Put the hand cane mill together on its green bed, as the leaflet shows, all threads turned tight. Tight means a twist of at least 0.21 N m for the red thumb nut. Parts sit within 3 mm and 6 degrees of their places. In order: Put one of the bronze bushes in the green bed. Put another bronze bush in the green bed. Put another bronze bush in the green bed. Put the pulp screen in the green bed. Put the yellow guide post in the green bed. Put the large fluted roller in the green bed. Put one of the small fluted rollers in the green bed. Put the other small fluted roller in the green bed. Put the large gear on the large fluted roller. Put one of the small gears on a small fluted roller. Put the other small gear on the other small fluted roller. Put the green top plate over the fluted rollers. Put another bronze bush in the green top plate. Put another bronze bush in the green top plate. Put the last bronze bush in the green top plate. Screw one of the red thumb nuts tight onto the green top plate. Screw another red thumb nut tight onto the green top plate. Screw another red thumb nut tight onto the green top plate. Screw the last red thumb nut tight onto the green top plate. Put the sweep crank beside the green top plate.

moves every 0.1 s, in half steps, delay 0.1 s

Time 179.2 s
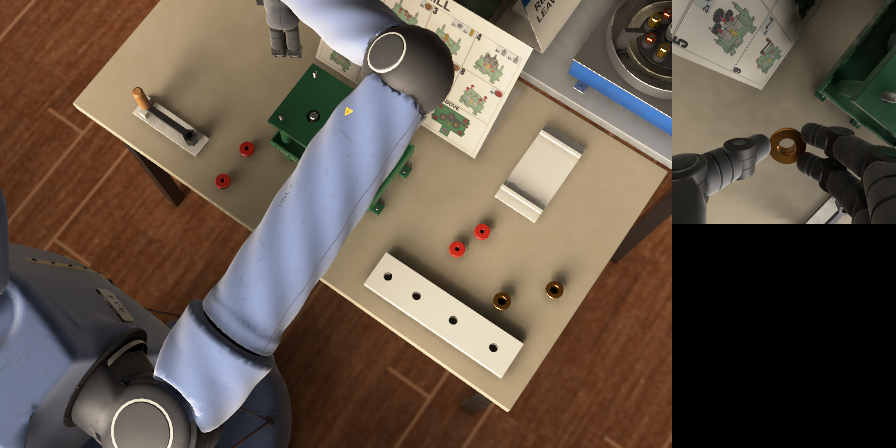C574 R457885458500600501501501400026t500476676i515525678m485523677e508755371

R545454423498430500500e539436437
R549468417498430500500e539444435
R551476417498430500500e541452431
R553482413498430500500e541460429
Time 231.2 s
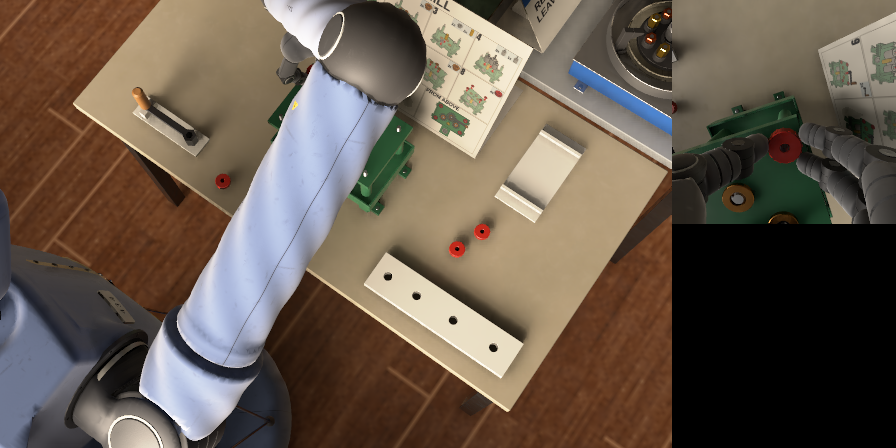C574 R469883437500600500586500552026t500474677i515522678m485523677e497721360

R496500500500576500500m500497501e570562489
R496500500500594500500t500505499m500499500
R498498500498600500500t500512497i500494498m500494498
R494496500498602500500t500518494i500490496m500490496
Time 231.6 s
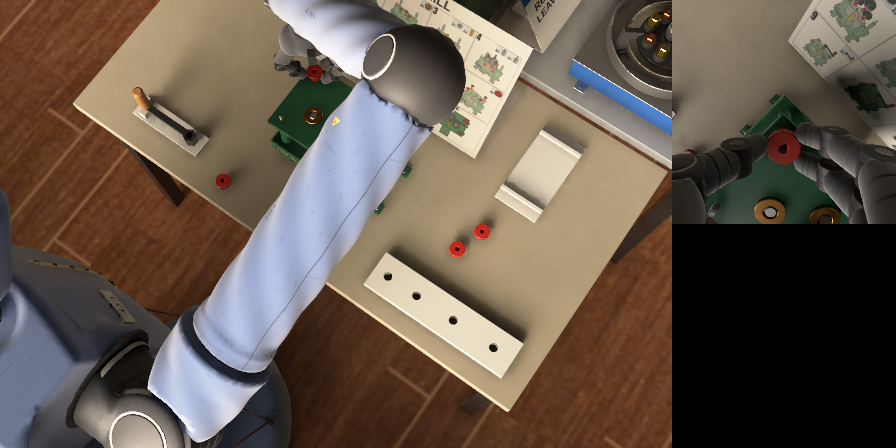C574 R469883437499600500599501490023t500475676i515520678m485520678e509732357

R496496502498602498500i500489496m500490496
R498498502500602498500t500518494i500487496m500489496
R498496502500602498500t500517494
R498496500500602500500t500516494
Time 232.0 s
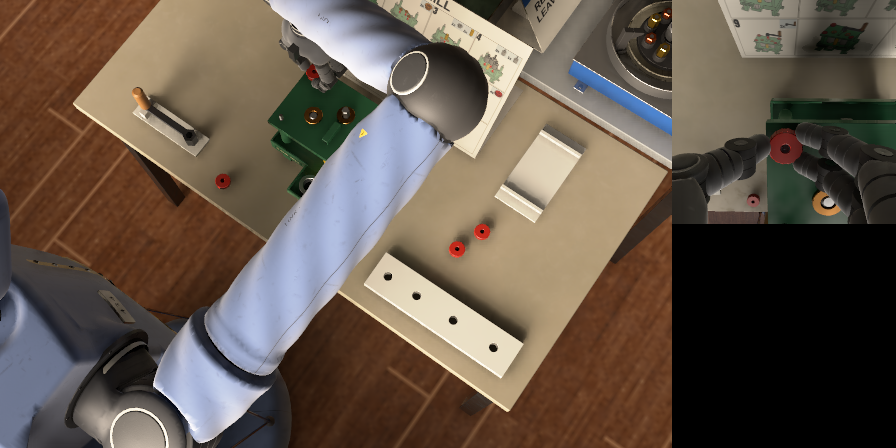C574 R469884437500600501571501430020t500477676i515519678m485520677e515738356

R498498500498602500500i500487495e522538500
R500496502498600500500t500515495
R498498502498598498500t500514495i500488496m500490497
R498496502500598498500e518538500
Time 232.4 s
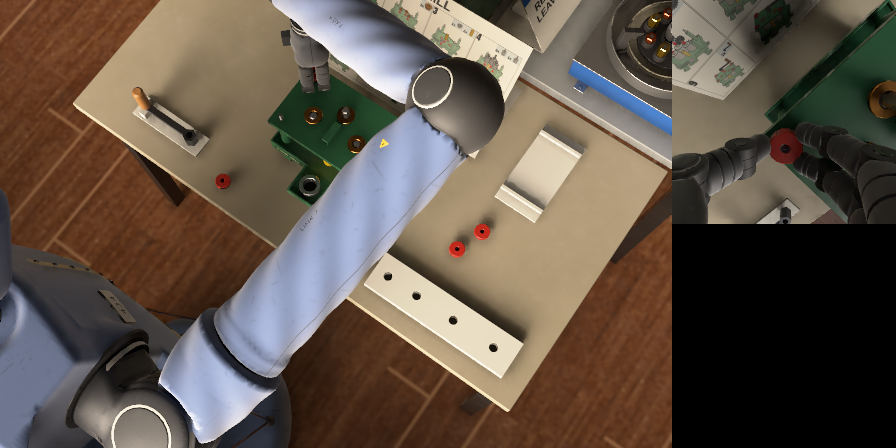C574 R469884438500600500504500400020t500477676i515520678m485520677e520746355

R498498500500598500500i500488496
R498498500500598500500m500490497e516534498
R498498500498596500500
R498498502498592498500t500512496i500489496m500491497e504518504
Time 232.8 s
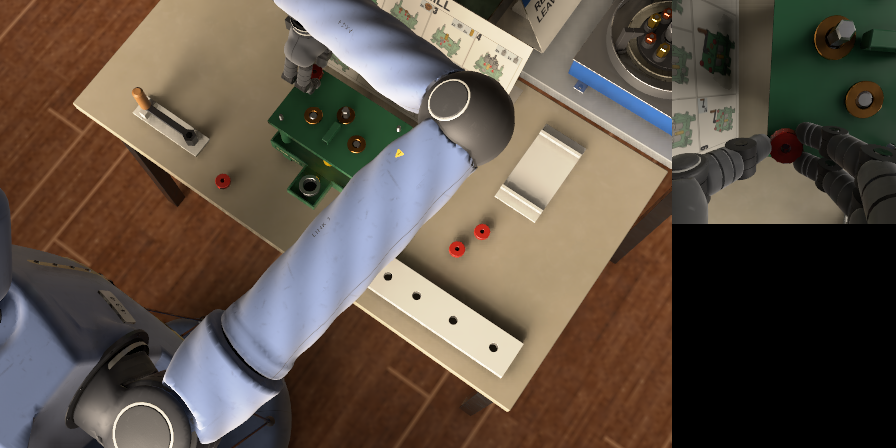C574 R469884438500600500429500430020t500477676i515520678m485520678e525755355

R498498502500588498500
R498496502500590498500e508522500
R498498500500594500500t500511496
R498498502500598500500e512532498
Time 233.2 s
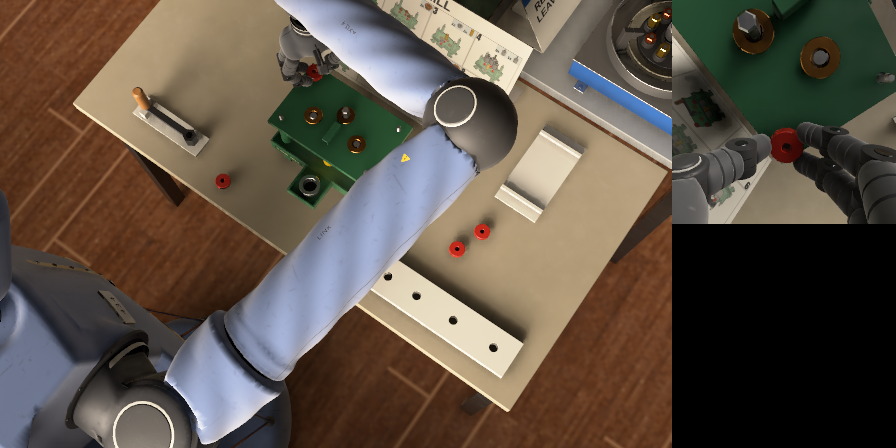C574 R469884438500600500400500491020t500477676i515521678m485520678e527760354

R498496502500598500500
R498498502500598500500
R498498502498598500500e510532500
R500496502498598500500
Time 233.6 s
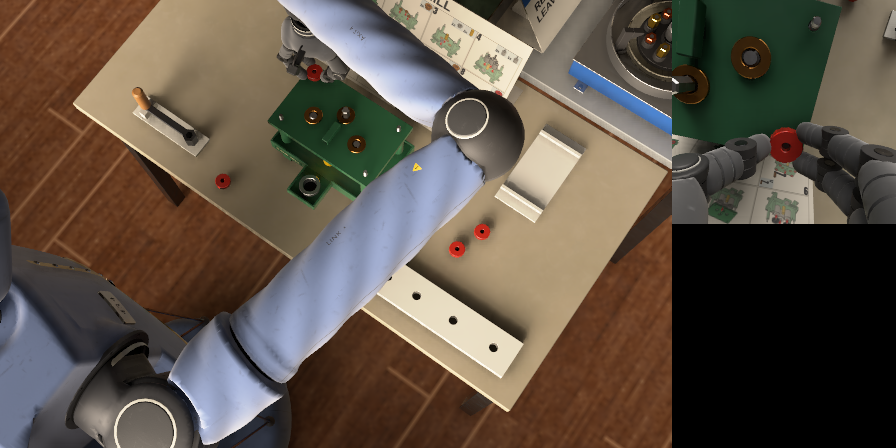C574 R469884437499600500420500560020t500477676i515520678m485519677e530766354

R500498502500598498500
R500498502500598498500e508528498
R500496502500598498500
R500498500500598500500t500513495m500493498
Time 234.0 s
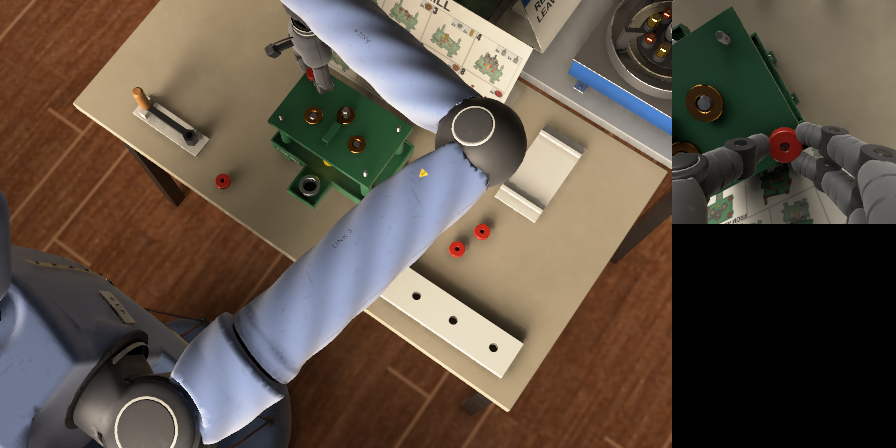C574 R469884437500600500472500596020t500476676i515520678m485518677e531771353

R500498500500592500500e508526496
R500496502500558500500
R500498502500522498500
hold
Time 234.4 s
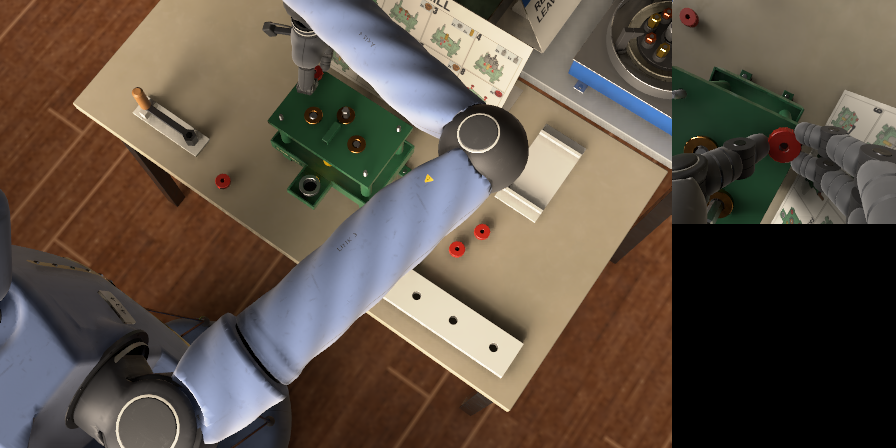C574 R469884437499600500526500597020t500475676i515519678m485518677e532775353

hold
R500496500500498500500t500511496i500493497m500496498e498488500
R500494500500492500500t500504499i500497499m500499499e494470500
R500494500500464500500t500499500i500501500m500501500e490460502
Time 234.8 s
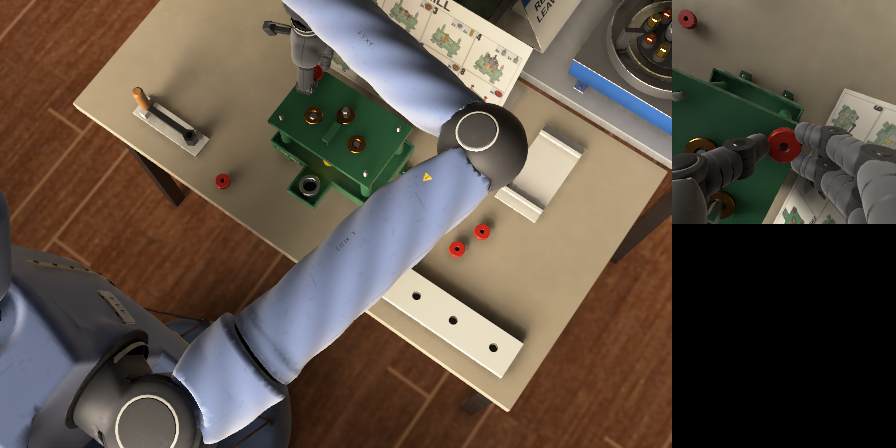C574 R469884437499600500524501597021t500475677i515520678m485518677e532772353

R500494502502436500500t500498500i500502500m500502500
R500496502502418500500t500497500i500503500m500503500e492472502
R500498500500408500500t500497500i500503500m500504500
R496496500500404500500
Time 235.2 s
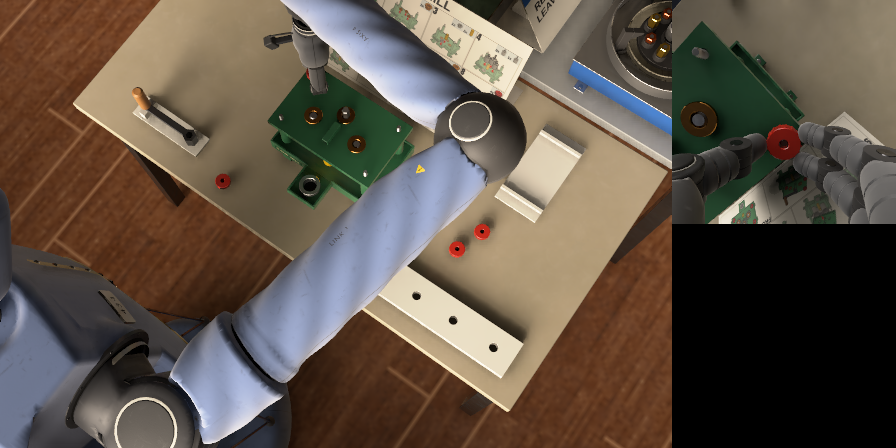C574 R470883438500600500468500595028t500471677i515524678m485521677e530765354

R496498500502402500500t500500499i500501499e488472504
R496496502502402500500
R496496500500402500500t500501500
R496498500500402500500e486472504
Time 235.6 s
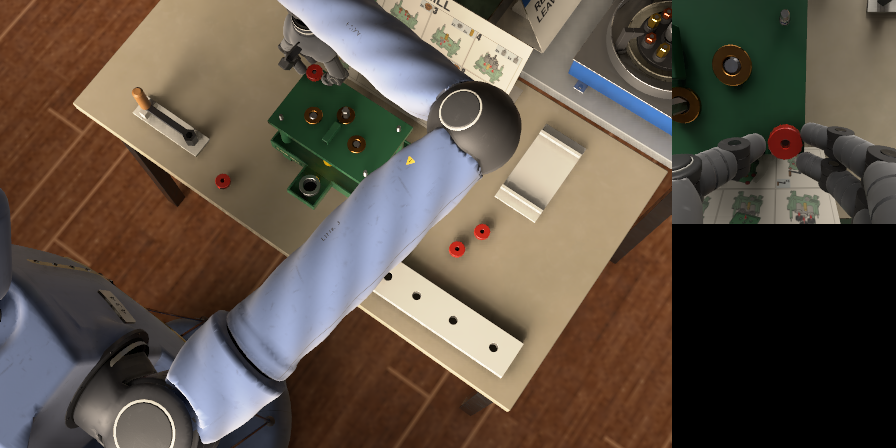C574 R470883438500600500417500557030t500471676i515525677m485523677e528760354

R496498500502404500500i500502500m500503500
R496496500502410500500e494490502
R496498498500414500500i500502501
R496498500500412500500m500502501
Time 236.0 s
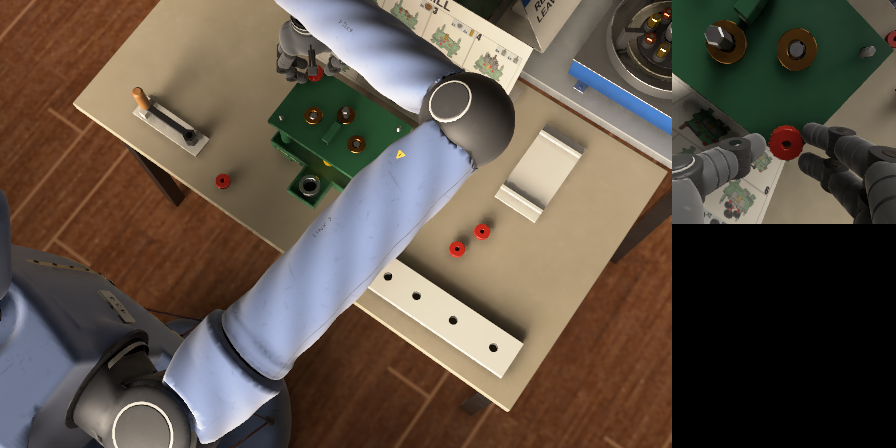C574 R470883438500600500402500482032t500472677i515526677m485526677e525754355

R494496500500408500500
R494496500502404500500e482470506
R496498498502402500500
R498496498502402500500e480468504
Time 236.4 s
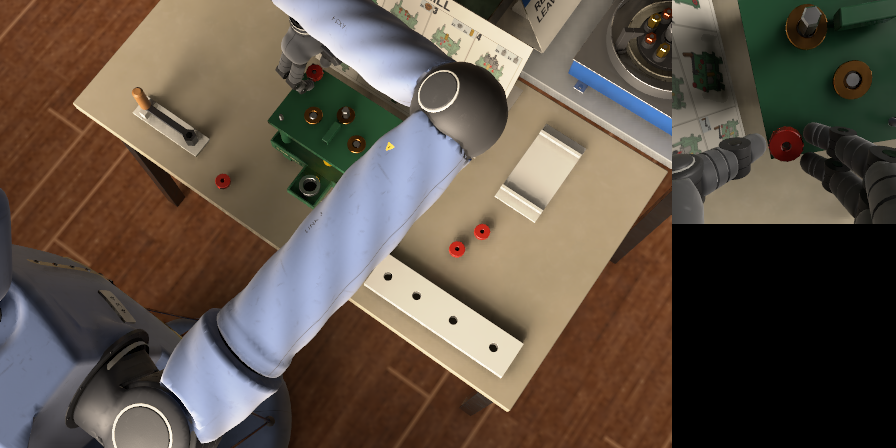C574 R469883438500600500431500428033t500472677i515527678m485527678e522749355

R496498498500400500500
R496496500500398500500
R496498500502398500500e476468506
R498498498502398500500
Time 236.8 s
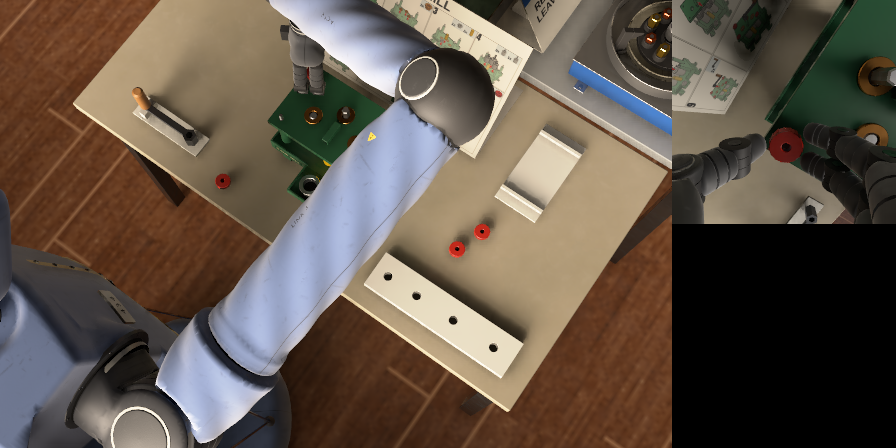C574 R469884438500600500509500400033t500472677i515527678m485527678e516740357

R496496496500398500500
R496496498500398500500e472468506
R498498498500398502500
R498498498500398502500e468468507
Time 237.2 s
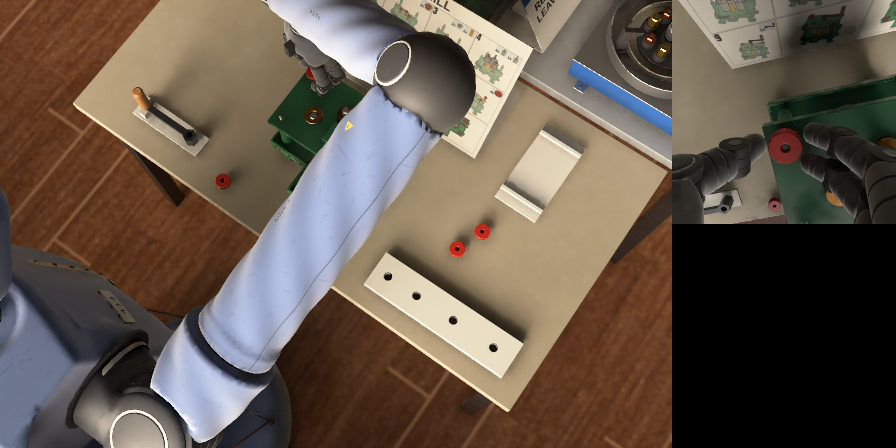C574 R469883437500600500576500435033t500472677i515527678m485527678e509732358

R498498498502398500500
R498496500502398500500
R498496498502398500500e464472509
R498496500502398500500
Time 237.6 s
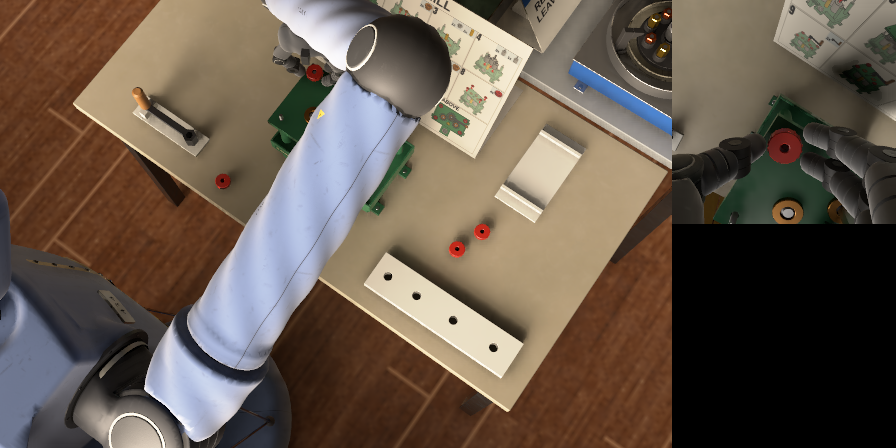C574 R469884437500600500600500496033t500472677i515527678m485527678e503726359

R498498498500400500500
R498498500500432500500
R498498500500472502500
hold
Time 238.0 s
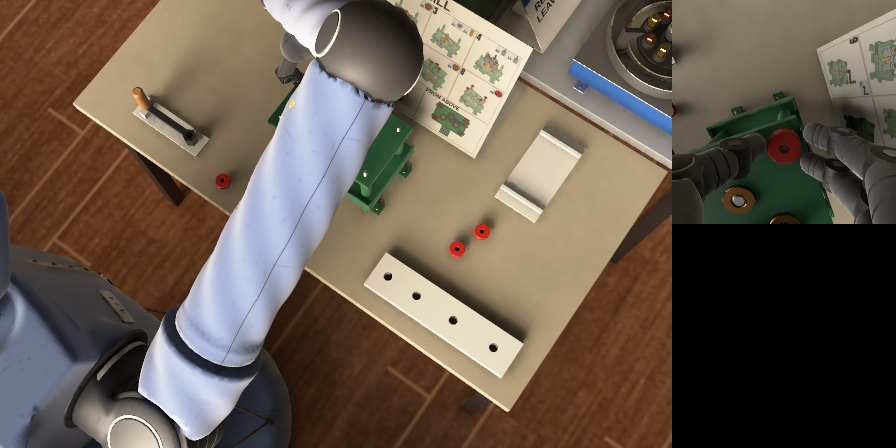C574 R469883437500600500585500553033t500472677i515527678m485527678e495720360

hold
Rt500502500i500497500m500497500
Rt500505500i500495500m500495500
Rt500505500i500495500m500495500e508512502
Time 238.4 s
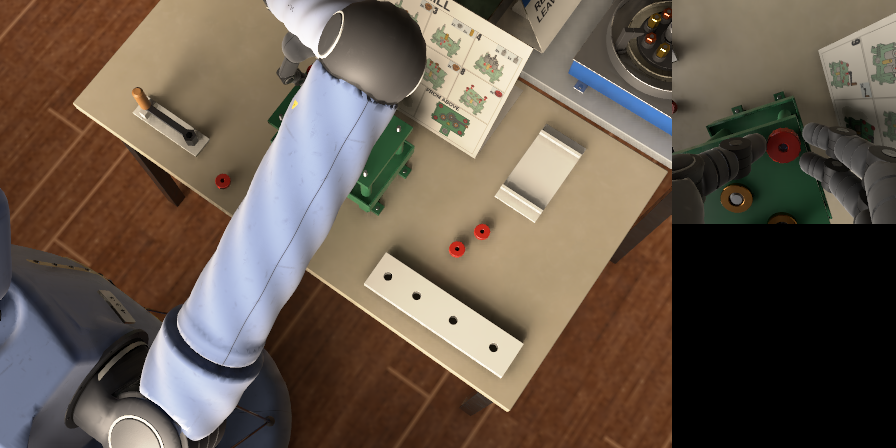C574 R469883437499600500584501554031t500473677i515526678m485526678e496720360

Rt500499500i500495500m500495500
Rt500502499i500499499m500499499
Rt500508497i500496498m500496498
Rt500514495i500493497m500493497
Rt500511496i500494498m500495498
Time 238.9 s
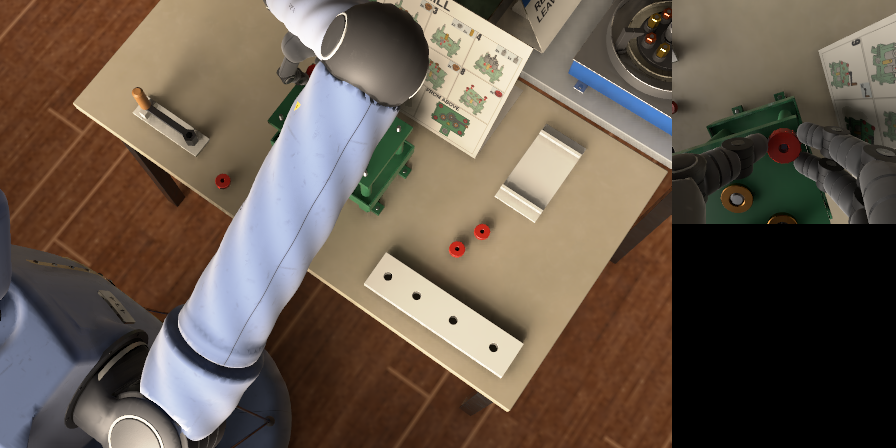C574 R469884437499600500584501553022t500476676i515521677m485520677e496721360

R498496500t500512496i500493498m500494498
Rt500513496i500492498m500492498
R498496500500504498500t500515495i500490497m500491497e510512502
R498496500500534498500t500516494i500489496m500490497e546540495
R498496500500572498500e574566487
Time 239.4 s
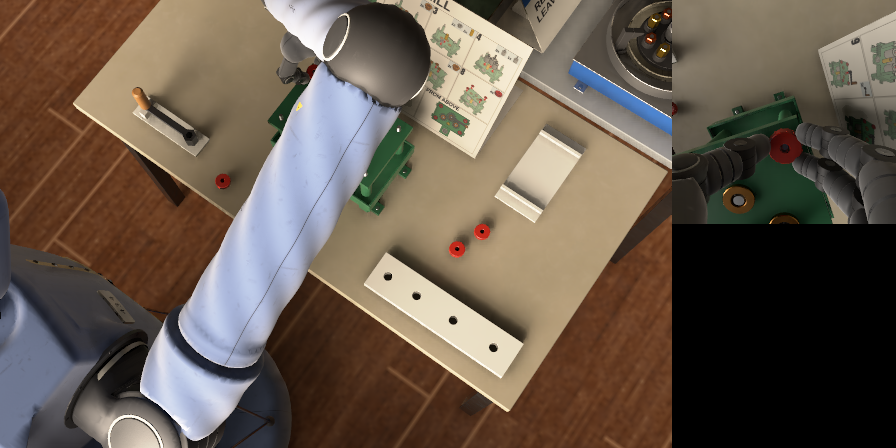C574 R469884437500600500590500545021t500477676i515520677m485520677e501724359

R500496500500594500500t500517494i500488496m500489496
R498496500498602500500
R496496500498604498500
R496496502498604498500
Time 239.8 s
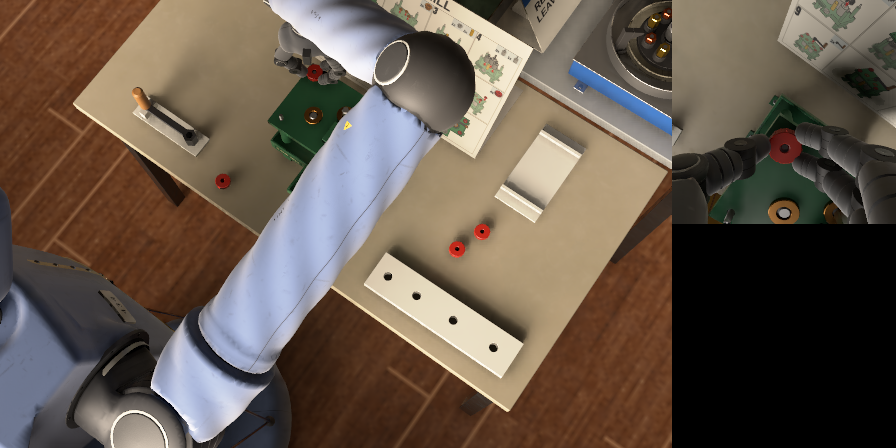C574 R469884437500600500596500473020t500476676i515520677m485519677e512735357

R498496500500602500500e528538498
R498496500500600500500
R498496500498598498500
R498496500498598498500t500515494i500489496
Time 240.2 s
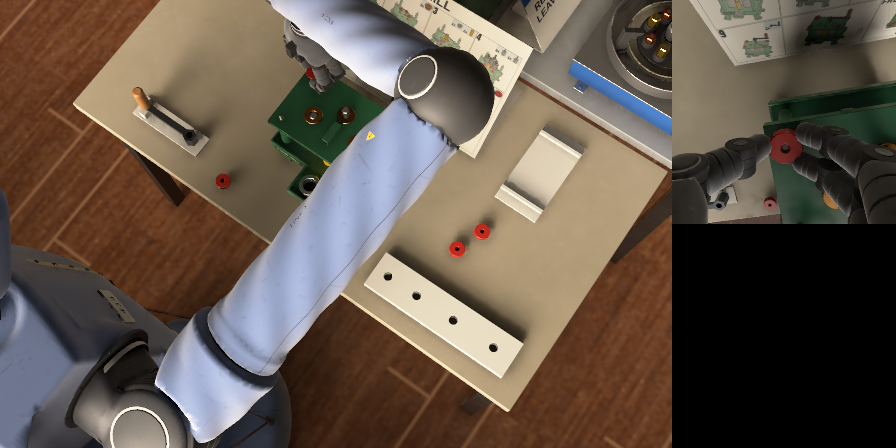C574 R469884438500600500551500414020t500477676i515520677m485520677e518743356

R498496502500600500500e520538498
R498496502500600500500
R498496500498598500500
R498496502498598498500
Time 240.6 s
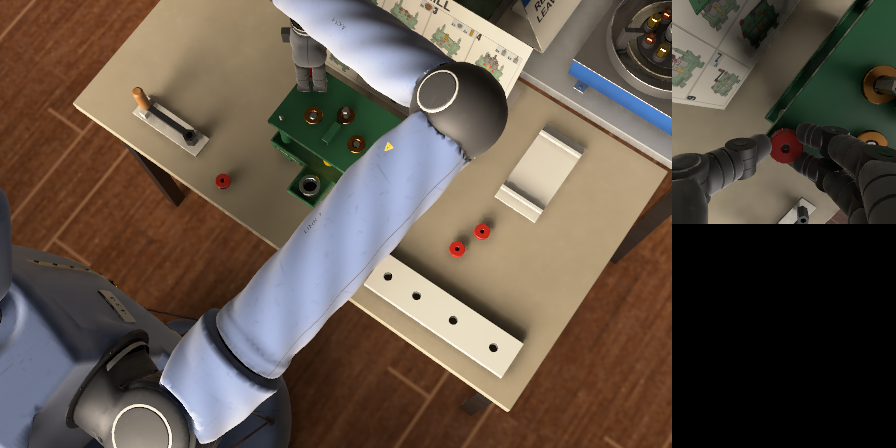C574 R469884438499600500479500402020t500477676i515520677m485520677e523751355

R498496502500598498500e514532500
R496496502500598498500e512528500
R496496500500592500500e506516500
R498496502500586500500
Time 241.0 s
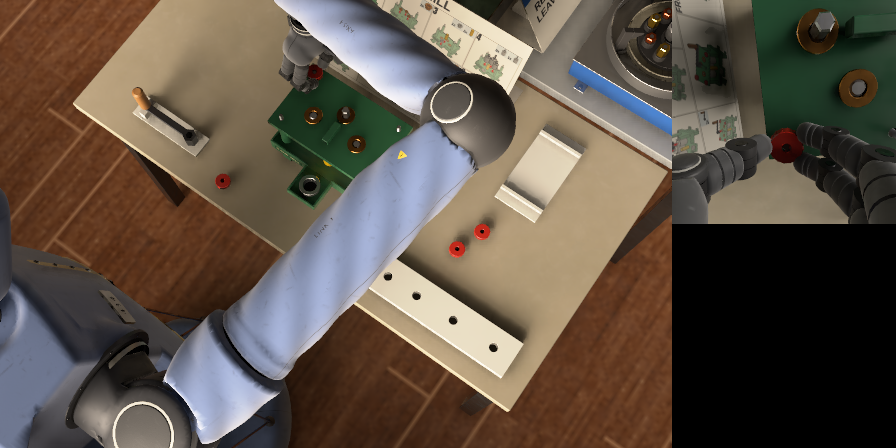C574 R469884438500600500420500441020t500478676i515521677m485520677e526756354

R498496502500586500500e508524500
R498496502500592500500
R498496502500596500500
R498496502498598500500t500515494i500487495m500487495e510530500
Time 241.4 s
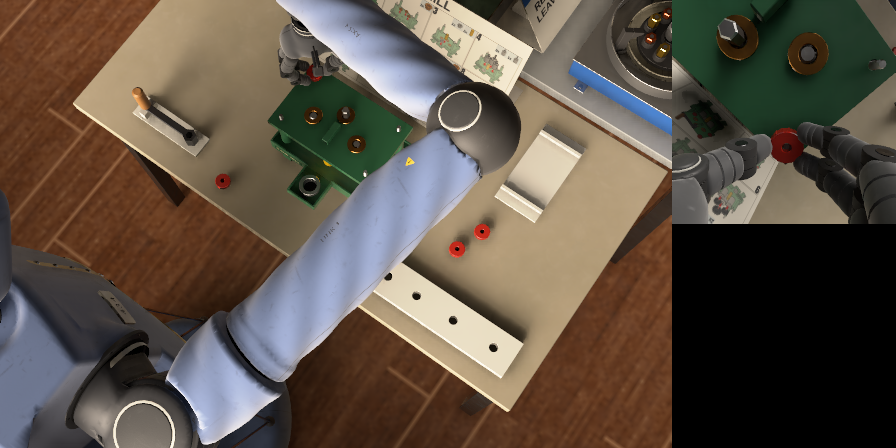C574 R470884437500600500400500505020t500478676i515521678m485520677e529762354

R498496502498598500500
R498496502500598498500
R498496502500598498500e508530500
R498496502500598498500
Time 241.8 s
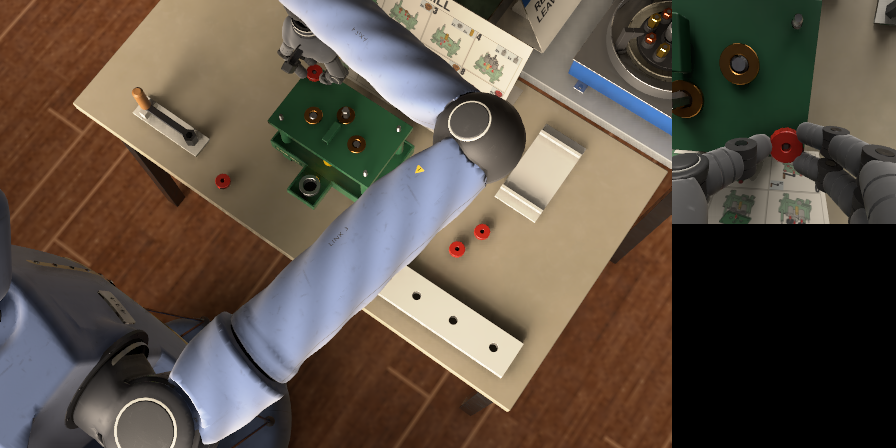C574 R469884437500600500423500564020t500477676i515521677m485520677e530767353

R500496502500598500500
R500496502500600500500m500489496e508524496
R500496502500600498500
R500496502500598498500
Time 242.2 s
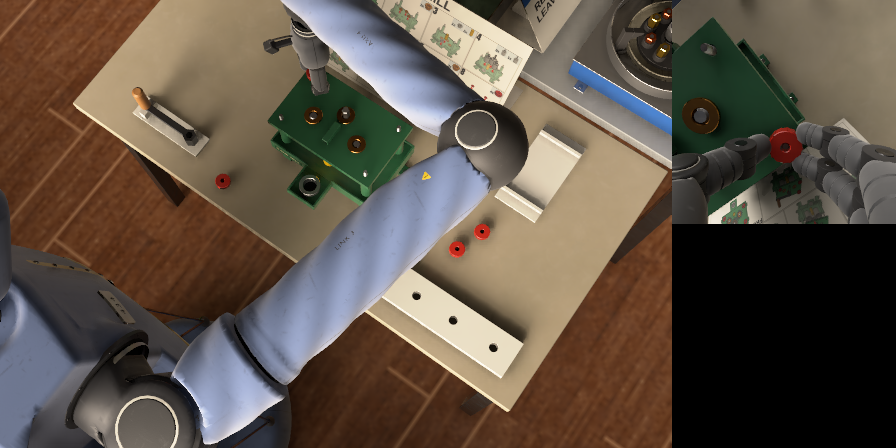C574 R469884437500600500496500600020t500477676i515520677m485519677e532774353

R500496502500568500500
R500496502500530500500
hold
hold
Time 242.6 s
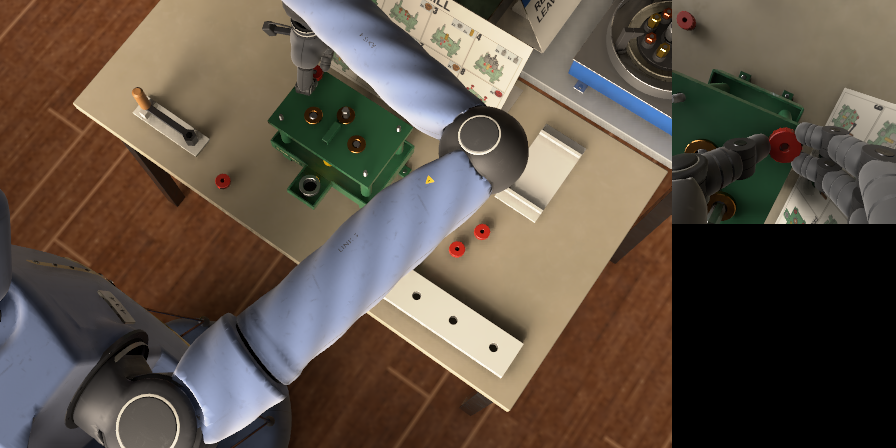C574 R469884437499600500527500596020t500476676i515520677m485519677e533777353

Rt500515495i500490497m500491498e496484502
R500494502500492498500t500507498i500495499m500496499e492464502
R500494502500464500500t500499500i500501500m500501500e490458502
R500494502502432500500t500499500i500502500m500502500
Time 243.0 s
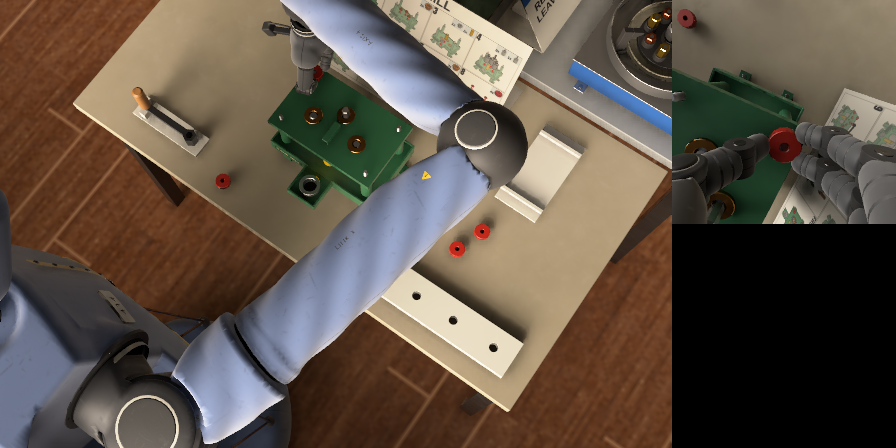C574 R469884437500600500522500597022t500475677i515520677m485519677e532773353

R502494502502414500500t500498500i500503500m500503500e492472502
R500496502500406500500i500503500m500503500
R496496502500402500500t500499499e488468504
R494498500502402500500t500500499
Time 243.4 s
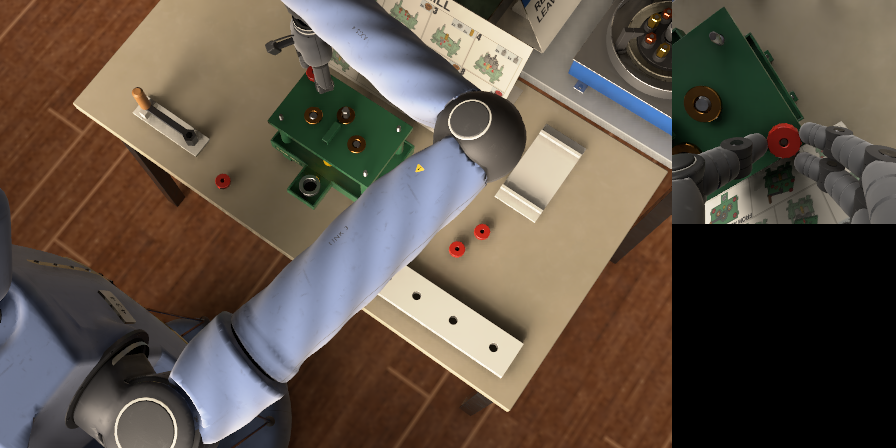C574 R470884438500600500451500587028t500473677i515524678m485522677e529764354

R496496500502402500500i500501500m500503500
R496498498500402500500t500499500i500502500m500504500e486472506
R496496500500402500500i500502500
R496496500500402500500m500502501
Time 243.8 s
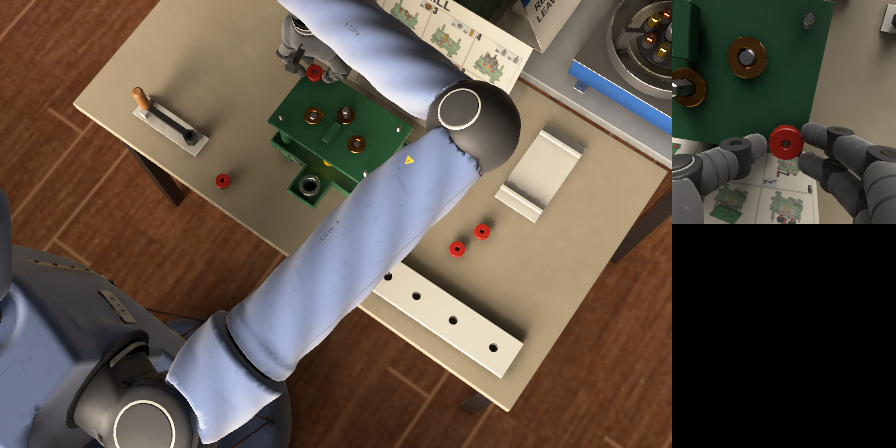C574 R469883438500600500405500532031t500472676i515526678m485525677e526757354

R496498500502408500500t500499501m500502501
R496498500502414500500i500501501
R496498500500414500500
R496496500500408500500i500501500
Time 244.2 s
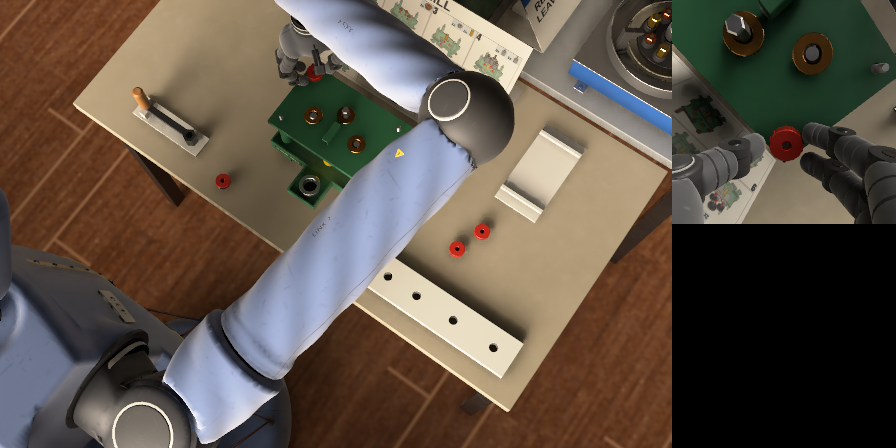C574 R469884438500600500404500473033t500471677i515527678m485527678e525754355

R494496500502404500500
R496498498502404500500
R496496498500402500500e480470506
R496496500500402500500
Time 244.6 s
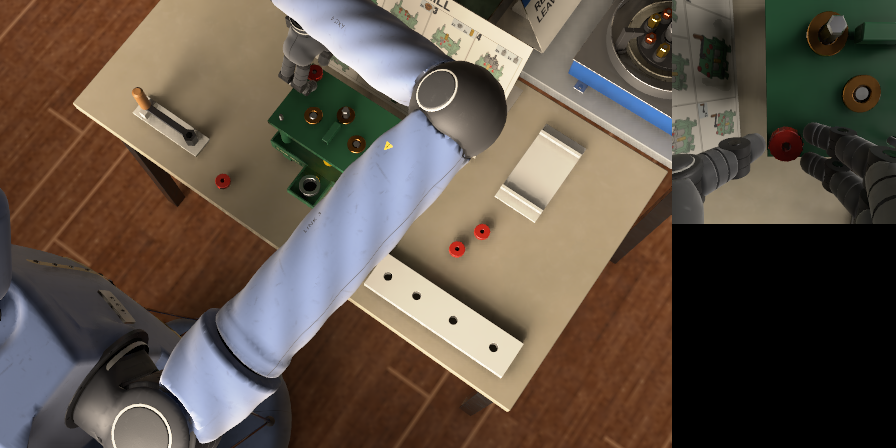C574 R469883438500600500445500417034t500471677i515527678m485527678e522749355

R496496500502400500500e476466506
R496498498502398500500
R496496498500398500500
R496496498500398500500e474468506
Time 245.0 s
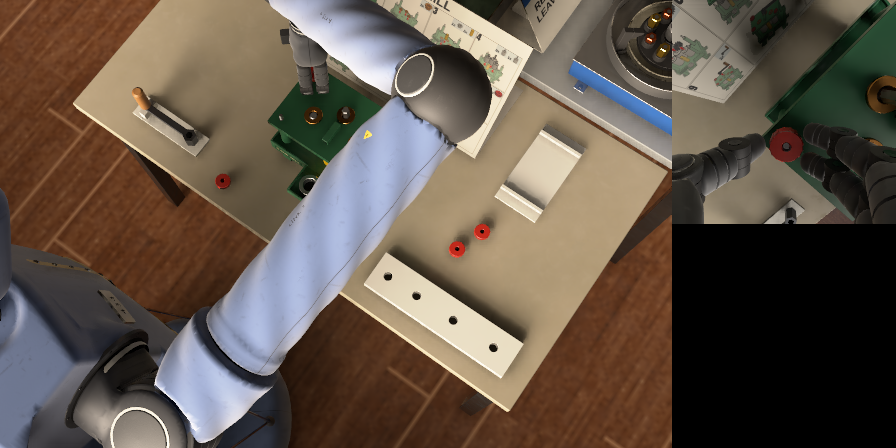C574 R469883438500600500527500404034t500471677i515527678m485527678e515739357

R498498498502398502500
R498498498500398502500e470466505
R498498498500398500500
R496496498502398500500
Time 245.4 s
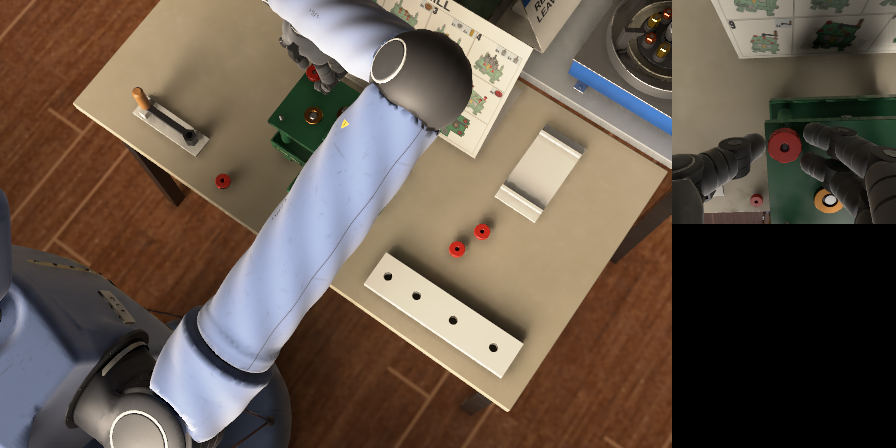C574 R469883438500600500581500442034t500471677i515527678m485527678e510732358

R496496498502410500500
R498496498500450500500
R500496500500484500500
hold
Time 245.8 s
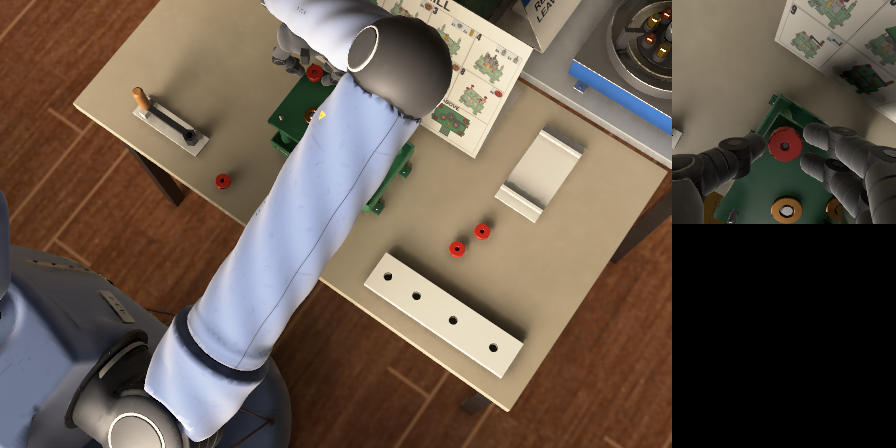C574 R469883437500600500599500490034t500471677i515527678m485527678e504726359

R498498500
Rt500507500i500495500m500494500
R496500500t500506500i500496500m500496500
Rt500508498i500495499m500494499e512516502
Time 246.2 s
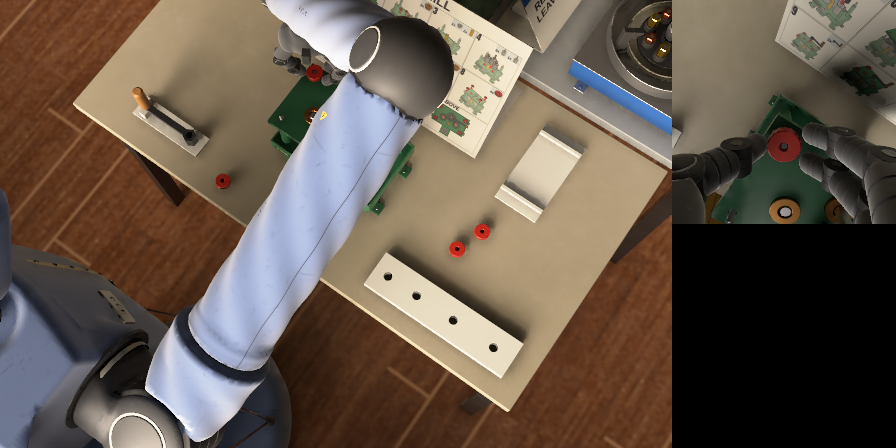C574 R469883437500600500599500490027t500475677i515524678m485524678e504727359

Rt500514495i500490497m500490497
Rt500521490i500485494m500485494
R500498500
R500498500500514500500t500522490i500485495m500485494
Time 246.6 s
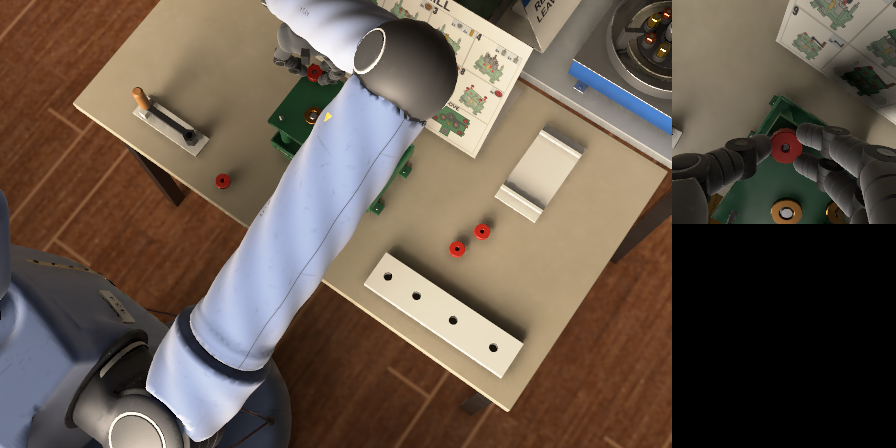C574 R469884437500600500599500490020t500478676i515520676m485520677e505728359

R500498500500552500500t500522491m500485495
R500496500500586500500
R500498500500600500500
R500498500498602498500e528538498
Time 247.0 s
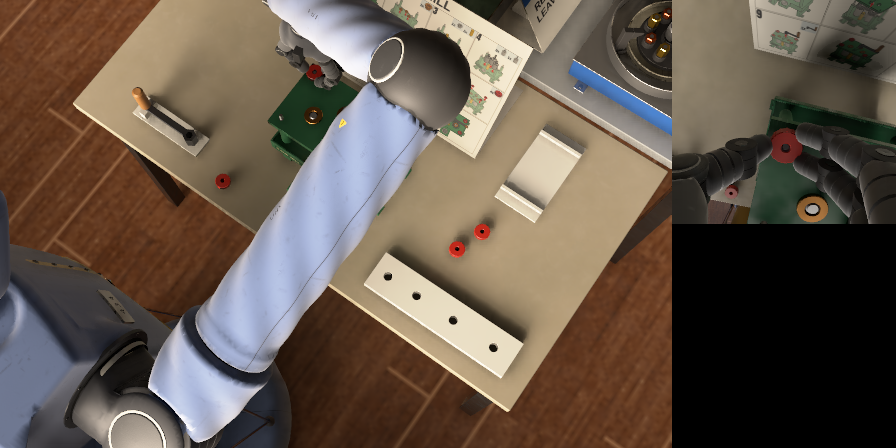C574 R469884438500600500586501448020t500478676i515520677m485520677e509732357

R498496500498602498500
R498498500498602500500
R498498500500602500500e528540496
R498498500500602498500
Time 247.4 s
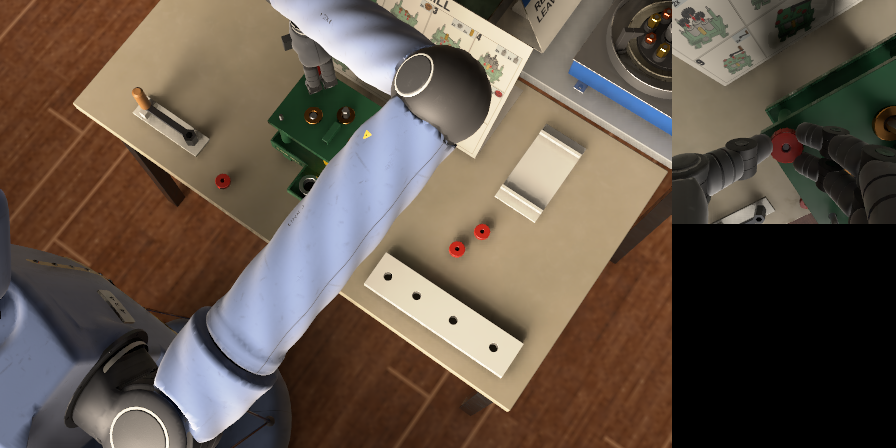C574 R469884438500600500517500401020t500478676i515520677m485520677e517742356

R498498500498602498500
R498498500498602500500e522544500
R498498500500602500500
R498498500500600500500e520536496
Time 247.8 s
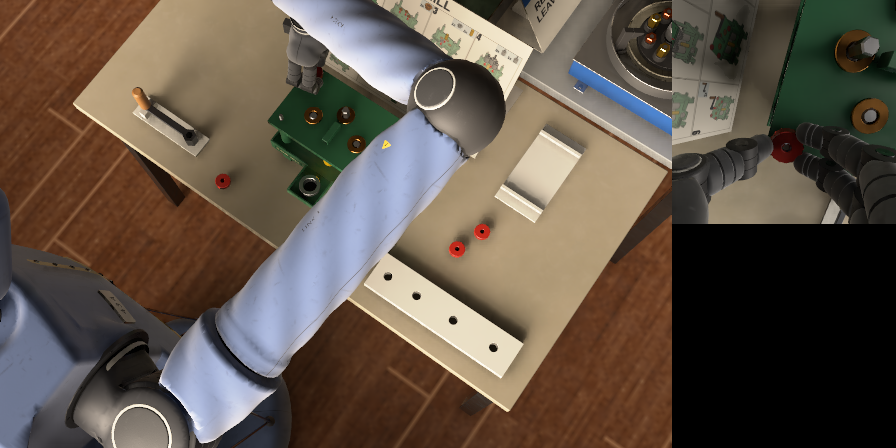C574 R469884438500600500443500418020t500478676i515520677m485520677e523750355

R498498502500600500500
R496498502498600498500
R496498502498598498500e514536500
R498498502500596500500
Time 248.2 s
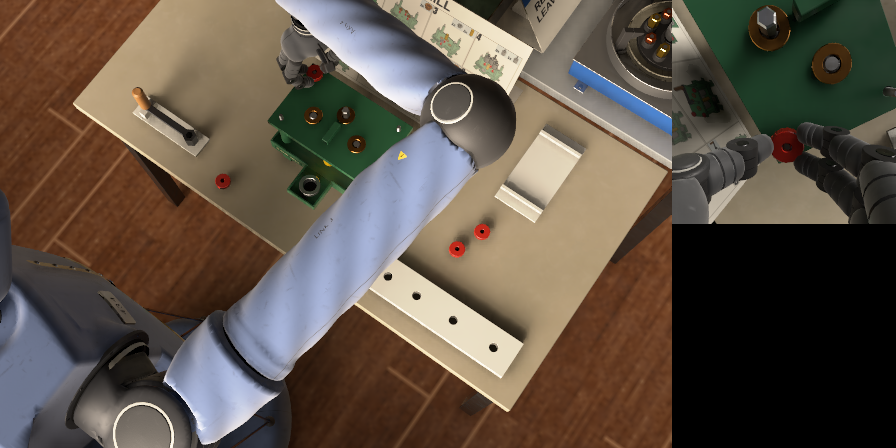C574 R470884438500600499405500469020t500478676i515521677m485521677e525756355

R498496502500596500500e514536498
R498498502500598498500
R498498504500598498500e510532500
R498498504500596500500
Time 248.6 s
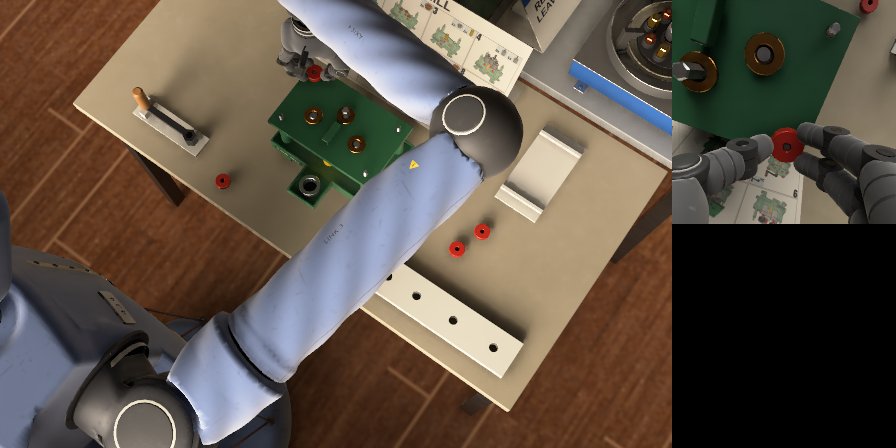C574 R470884437500600500413500549020t500478676i515521677m485520677e529764354

R498498504500596500500e508530500
R498498504500598498500
R498498504500598498500
R500498504500598500500e508528498
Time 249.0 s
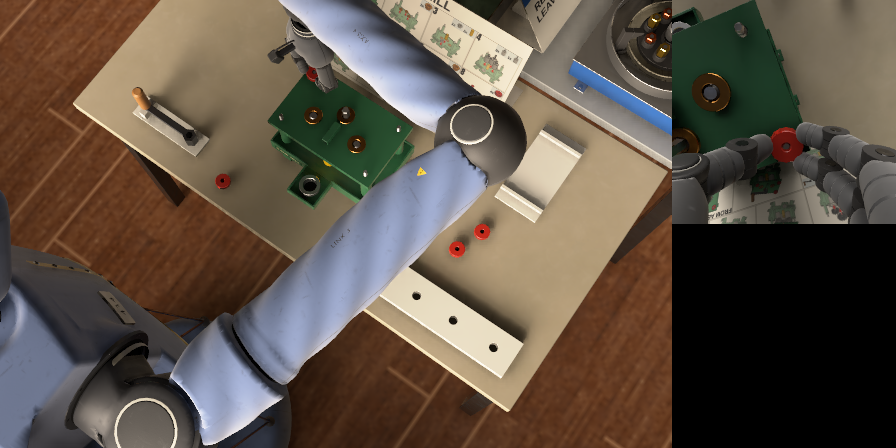C574 R469884437500600500458500591019t500478676i515520677m485520677e531769353

R500498504500576500500
R500498504500538500500
hold
hold
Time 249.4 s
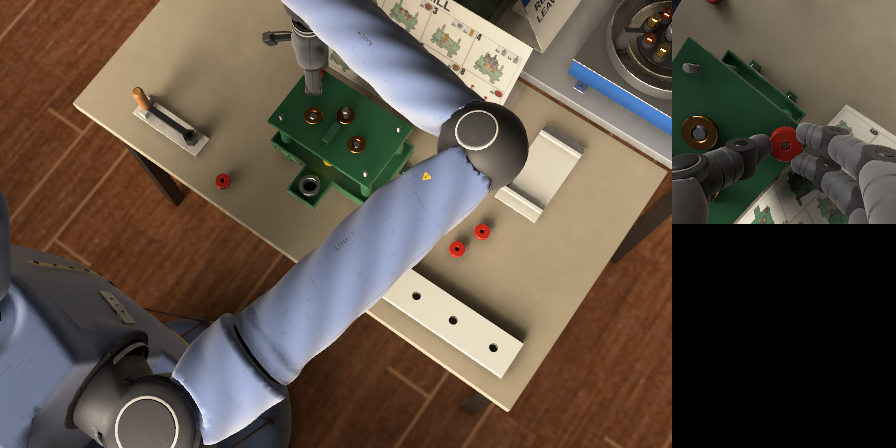C574 R469884437499600500500500600019t500477676i515520677m485518677e532773353

R498498504500538498500e492478504
R498498504500572498500e492480504
R498498504500558498500
hold
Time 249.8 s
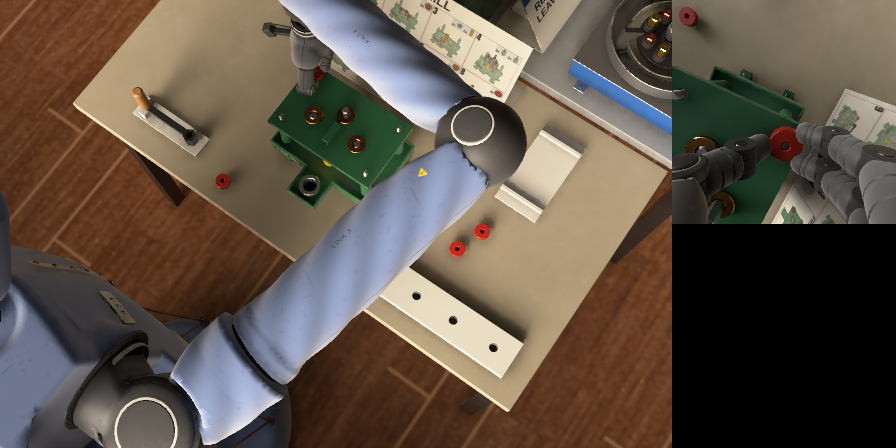C574 R469884437500600500529500596019t500477676i515520677m485518677e531770353

hold
hold
R502496502t500513496i500493498m500493498e500492498
R502494502t500501500i500499500m500499500e498482498
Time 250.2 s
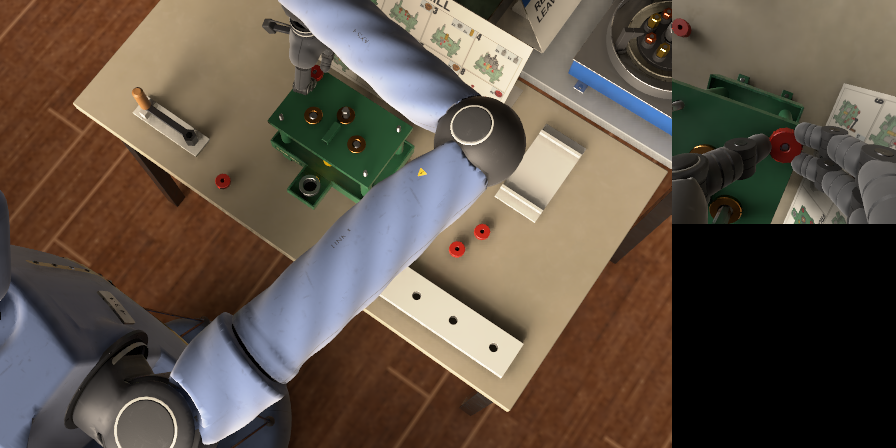C574 R469884437500600500533500594020t500477676i515519677m485518677e531770353

Rt500499500i500501500m500501500e498486498
Rt500498500i500503500m500502500
R500496500500502500500t500498499i500503500m500504500
R498496500500494500500i500503500e498490500
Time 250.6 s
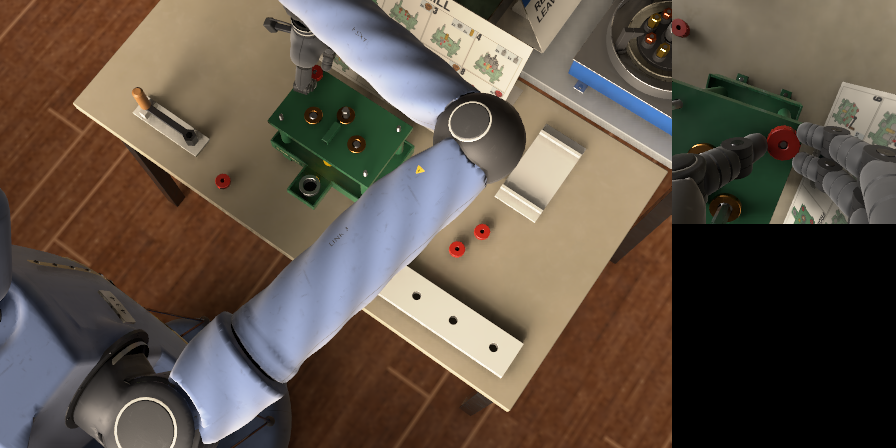C574 R470883437500600500535500594026t500472677i515522677m485520677e530767353

R496498500500462500500e492474502
R496496502502428500500
R496496502502410500500i500501500m500502500e488472504
R498498500500406500500i500501500m500503500
